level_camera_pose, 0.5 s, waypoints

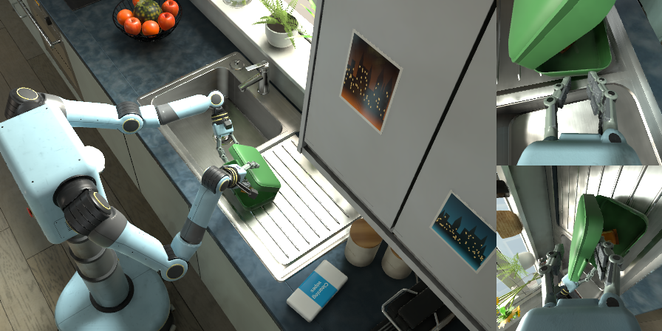R 19 1478 1035, 49 67 56, -44 75 -50, 55. L -56 1595 1184, 27 67 -69, -93 0 -36, 30. Camera 1620, 0 81 59, 100 0 0
R505869509549567556456575450055 L486899546527567431407500464030

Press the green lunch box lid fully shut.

R495883504551562560459578453055 L486899546527567431407500463030
